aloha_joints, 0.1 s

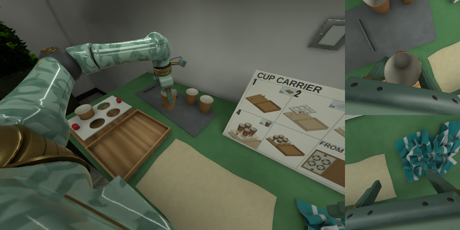R joints 85 67 -60 132 145 -133 113, 380 -283 176, 0 0 -100, 0 -100 0, 110. L joints 107 62 -90 105 125 -102 32, 518 304 163, 12 -11 -99, -68 -73 -1, 68. Torso joints 254. Base. Head 34 46. Camera 169 45 489, 57 39 -72, 56 -83 0
[1.862, 1.075, -1.570, 1.833, 2.181, -1.781, 0.559, 0.62, 1.485, 1.175, -1.044, 2.308, 2.528, -2.326, 1.975, 1.00, 0.254, 0.000, 0.000, 0.000, 0.600, 0.801]

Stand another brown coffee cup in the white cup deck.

[1.851, 1.261, -1.549, 1.872, 2.221, -1.825, 0.426, 0.60, 1.486, 1.175, -1.045, 2.308, 2.528, -2.327, 1.977, 1.00, 0.254, 0.000, 0.000, 0.000, 0.600, 0.801]
